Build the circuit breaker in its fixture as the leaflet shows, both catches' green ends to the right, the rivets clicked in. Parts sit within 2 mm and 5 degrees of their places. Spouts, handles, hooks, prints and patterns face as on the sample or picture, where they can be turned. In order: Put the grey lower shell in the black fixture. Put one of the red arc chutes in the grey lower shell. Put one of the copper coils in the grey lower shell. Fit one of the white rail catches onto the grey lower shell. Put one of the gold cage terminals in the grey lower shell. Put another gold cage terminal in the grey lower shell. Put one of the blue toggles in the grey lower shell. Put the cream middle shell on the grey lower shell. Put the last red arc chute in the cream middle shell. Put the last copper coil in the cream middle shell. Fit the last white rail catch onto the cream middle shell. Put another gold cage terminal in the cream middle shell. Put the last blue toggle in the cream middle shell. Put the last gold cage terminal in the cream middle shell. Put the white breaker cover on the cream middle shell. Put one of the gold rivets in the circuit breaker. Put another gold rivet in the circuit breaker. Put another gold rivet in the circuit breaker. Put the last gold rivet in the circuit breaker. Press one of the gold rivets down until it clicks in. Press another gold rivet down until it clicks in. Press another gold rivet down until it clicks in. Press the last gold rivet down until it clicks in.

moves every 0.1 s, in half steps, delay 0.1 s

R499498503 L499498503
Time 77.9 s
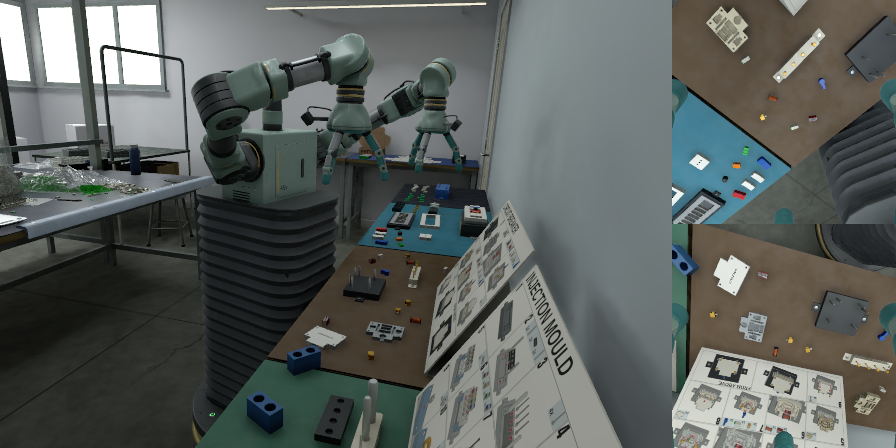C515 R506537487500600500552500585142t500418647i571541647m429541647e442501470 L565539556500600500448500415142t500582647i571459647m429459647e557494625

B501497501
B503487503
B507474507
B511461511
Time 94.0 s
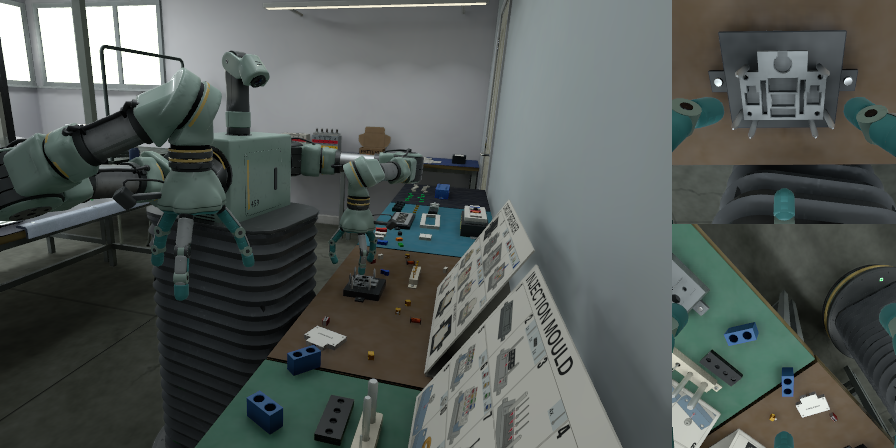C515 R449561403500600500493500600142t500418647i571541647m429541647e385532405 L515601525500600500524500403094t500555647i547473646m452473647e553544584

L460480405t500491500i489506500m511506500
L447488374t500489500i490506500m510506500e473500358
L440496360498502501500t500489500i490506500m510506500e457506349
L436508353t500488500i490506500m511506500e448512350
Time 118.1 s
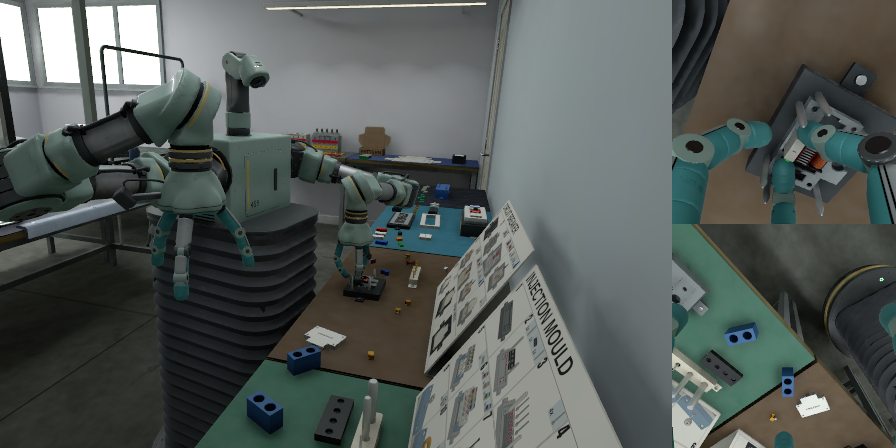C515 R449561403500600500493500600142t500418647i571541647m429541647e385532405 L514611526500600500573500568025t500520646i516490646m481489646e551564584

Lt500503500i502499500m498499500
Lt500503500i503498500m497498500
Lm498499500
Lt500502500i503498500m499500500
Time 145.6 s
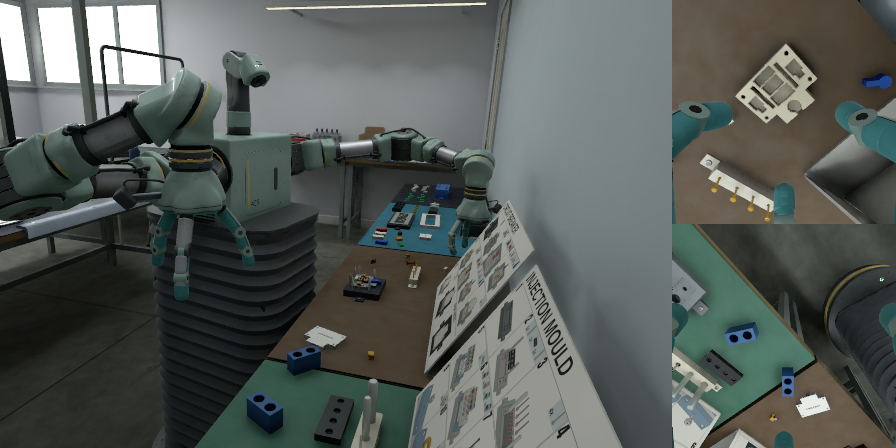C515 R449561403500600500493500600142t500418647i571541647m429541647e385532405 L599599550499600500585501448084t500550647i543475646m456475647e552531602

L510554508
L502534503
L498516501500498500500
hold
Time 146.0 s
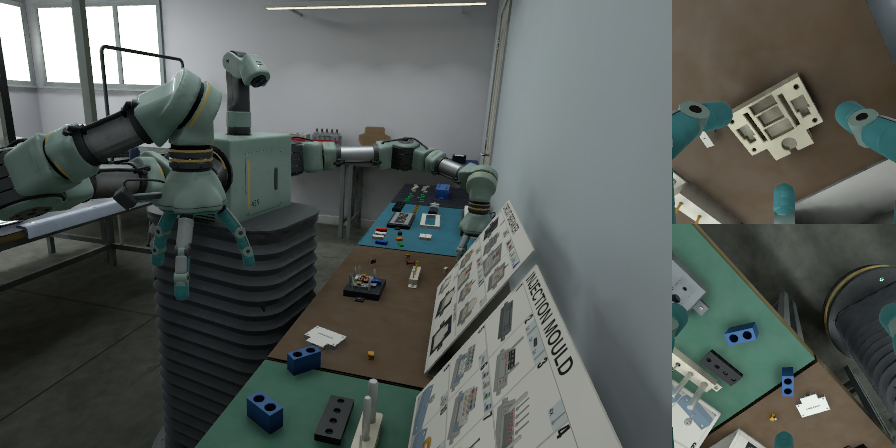C515 R449561403500600500493500600142t500418647i571541647m429541647e385532405 L602608551500600500593500464084t500550647i543475646m456475647e553537601

hold
hold
L498498504
L498504504
L499514503
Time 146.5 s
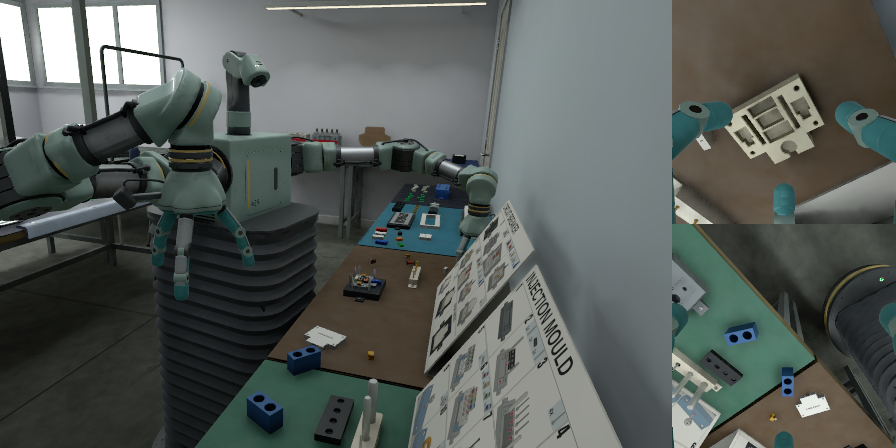C515 R449561403500600500493500600142t500418647i571541647m429541647e385532405 L602609551500600500593500464084t500550647i543475646m456475647e553537600

L499524503
L499530503
L499530503
L499528503
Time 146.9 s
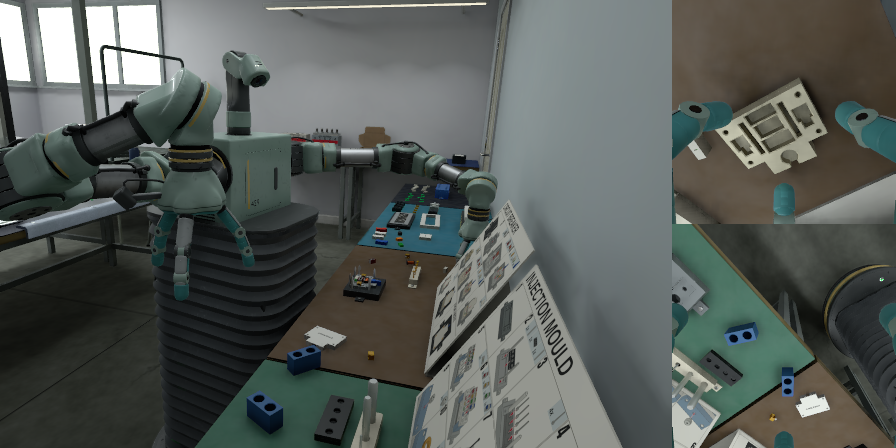C515 R449561403500600500493500600142t500418647i571541647m429541647e385532405 L602613551500600500593500464084t500550647i543475646m456475647e553539600

L498520501
hold
hold
hold
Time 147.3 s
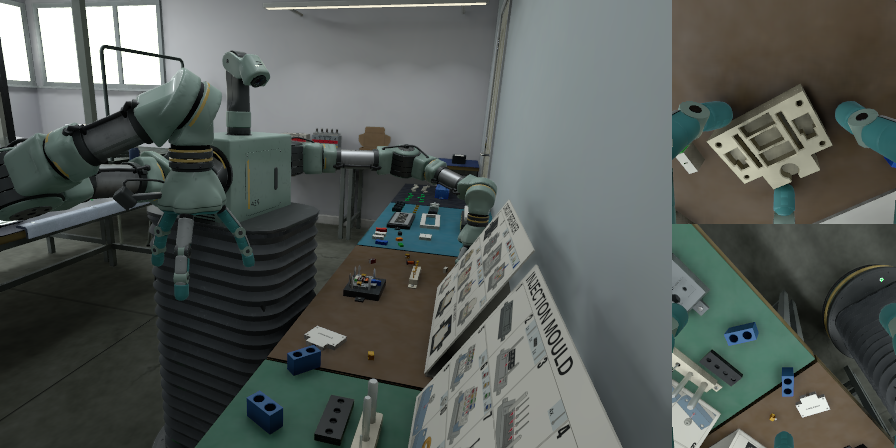C515 R449561403500600500493500600142t500418647i571541647m429541647e385532405 L602617551500600500593500464084t500550647i543475646m456475647e553542600

hold
Lt500492500i493504500m507504500
Lt500488500i490506500m510506500
Lt500488500i490506500m510506500
Lt500497500i499500500m501500500
Lt500499499i495502499m506502499
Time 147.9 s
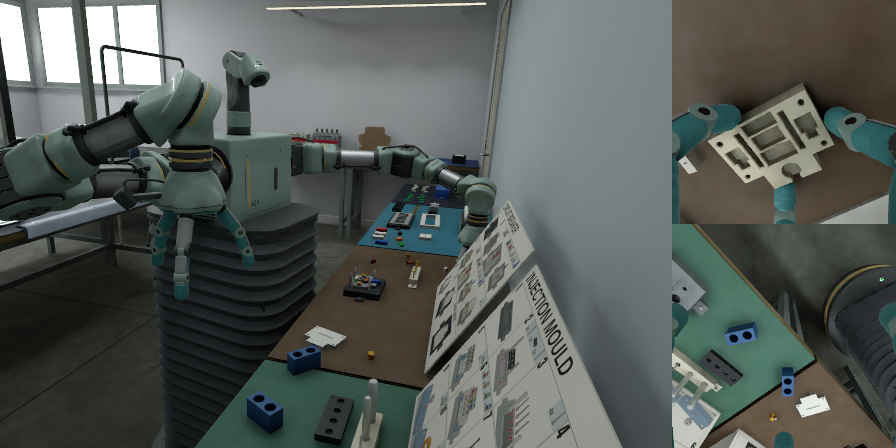C515 R449561403500600500493500600142t500418647i571541647m429541647e385532405 L602617551500600500593500464070t500540647i538479647m461479647e553542600

Lt500496498i490504498m510504497
L497490502i490505498m511505497
L497476502m510504498
L482458498499490498500i490504498
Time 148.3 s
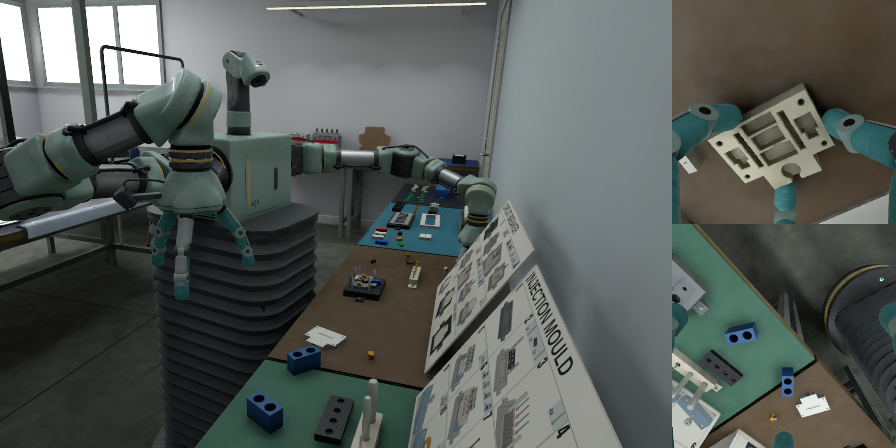C515 R449561403500600500493500600142t500418647i571541647m429541647e385532405 L602616551500600500593500464068t500540646i539479646m462480646e553542600

L456444488500474500500
L421438477500454500500i489503498
L387438466500434500500
L364446459500418500500
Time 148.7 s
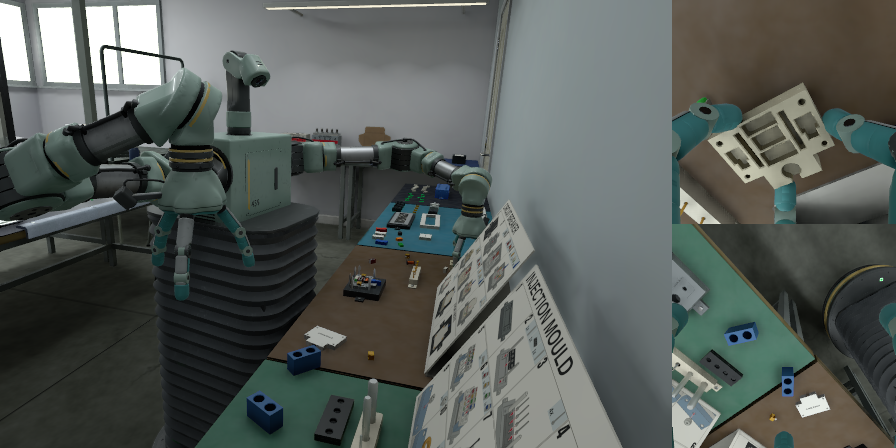C515 R449561403500600500493500600142t500418647i571541647m429541647e385532405 L595608549500600500598500478068t500540646i538480646m462480646e552537603

L349454455498410501500
L345462452498404501500
L343470452499404503500
L340478451501402502500
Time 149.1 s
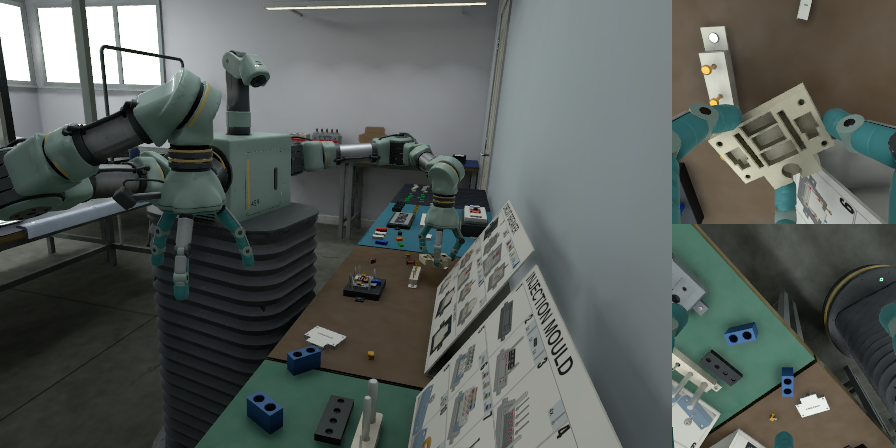C515 R449561403500600500493500600142t500418647i571541647m429541647e385532405 L571601541501600500596499527068t500540646i538479646m462480646e551534608

L340484451501402502500
L340488451500402500500
L343492452498402501500
L352498455498408501500
